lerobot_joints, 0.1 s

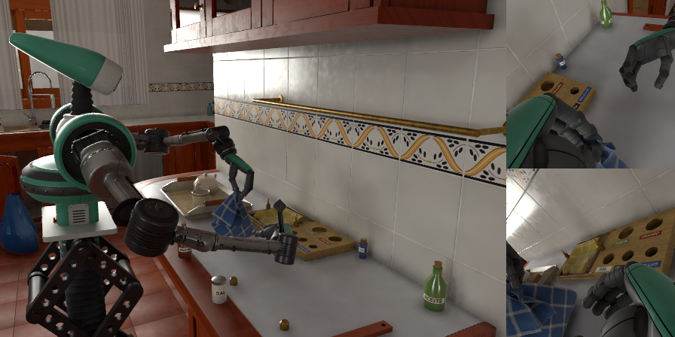R joints 22 67 -34 77 153 -65 -17, 447 -291 126, -28 93 -24, 96 27 -8, 31, tips 15 24 124, 21 70 125, 4 70 125, -12 71 122, -27 73 109. L joints 76 21 -72 94 73 -64 38, 451 -117 189, -29 -23 -93, -77 64 8, 0, tips 18 -49 121, 22 -61 127, 4 -50 123, -13 -50 122, -27 -51 109. Torso joints 333. Base. Camera -87 -1312 591, 43 87 -23, 90 -45 -1
{"right_j1.pos": 22.1, "right_j2.pos": 66.6, "right_j3.pos": -34.1, "right_j4.pos": 77.4, "right_j5.pos": 152.7, "right_j6.pos": -65.3, "right_j7.pos": -16.7, "right_grip.pos": 32, "right_thumb_x.pos": 14.7, "right_thumb_y.pos": 23.7, "right_thumb_z.pos": 124.4, "right_index_x.pos": 21.1, "right_index_y.pos": 69.9, "right_index_z.pos": 125.3, "right_middle_x.pos": 4.2, "right_middle_y.pos": 69.8, "right_middle_z.pos": 125.1, "right_ring_x.pos": -12.5, "right_ring_y.pos": 71.1, "right_ring_z.pos": 121.8, "right_little_x.pos": -27.2, "right_little_y.pos": 73.1, "right_little_z.pos": 109.3, "left_j1.pos": 75.5, "left_j2.pos": 20.7, "left_j3.pos": -72.3, "left_j4.pos": 94.5, "left_j5.pos": 73.4, "left_j6.pos": -64.3, "left_j7.pos": 38.0, "left_grip.pos": 0, "left_thumb_x.pos": 18.3, "left_thumb_y.pos": -48.8, "left_thumb_z.pos": 120.6, "left_index_x.pos": 21.7, "left_index_y.pos": -61.0, "left_index_z.pos": 126.9, "left_middle_x.pos": 4.1, "left_middle_y.pos": -49.9, "left_middle_z.pos": 122.7, "left_ring_x.pos": -12.7, "left_ring_y.pos": -49.7, "left_ring_z.pos": 121.6, "left_little_x.pos": -27.1, "left_little_y.pos": -51.1, "left_little_z.pos": 109.5, "t1.pos": 332.7, "forward.pos": 0.0, "left.pos": 0.0, "turn_left.pos": 0.0}

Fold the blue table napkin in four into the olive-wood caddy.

{"right_j1.pos": 21.9, "right_j2.pos": 63.9, "right_j3.pos": -32.2, "right_j4.pos": 76.1, "right_j5.pos": 150.6, "right_j6.pos": -66.9, "right_j7.pos": -15.6, "right_grip.pos": 32, "right_thumb_x.pos": 14.5, "right_thumb_y.pos": 23.8, "right_thumb_z.pos": 124.4, "right_index_x.pos": 21.2, "right_index_y.pos": 69.8, "right_index_z.pos": 125.4, "right_middle_x.pos": 4.1, "right_middle_y.pos": 69.7, "right_middle_z.pos": 125.1, "right_ring_x.pos": -12.5, "right_ring_y.pos": 71.0, "right_ring_z.pos": 121.8, "right_little_x.pos": -27.1, "right_little_y.pos": 73.8, "right_little_z.pos": 109.3, "left_j1.pos": 78.0, "left_j2.pos": 18.0, "left_j3.pos": -70.2, "left_j4.pos": 88.1, "left_j5.pos": 80.4, "left_j6.pos": -67.0, "left_j7.pos": 26.9, "left_grip.pos": 0, "left_thumb_x.pos": 19.9, "left_thumb_y.pos": -74.4, "left_thumb_z.pos": 104.9, "left_index_x.pos": 19.4, "left_index_y.pos": -34.9, "left_index_z.pos": 115.9, "left_middle_x.pos": 4.7, "left_middle_y.pos": -44.7, "left_middle_z.pos": 119.9, "left_ring_x.pos": -12.7, "left_ring_y.pos": -49.6, "left_ring_z.pos": 121.6, "left_little_x.pos": -27.2, "left_little_y.pos": -51.0, "left_little_z.pos": 109.5, "t1.pos": 333.9, "forward.pos": 0.0, "left.pos": 0.0, "turn_left.pos": 0.0}
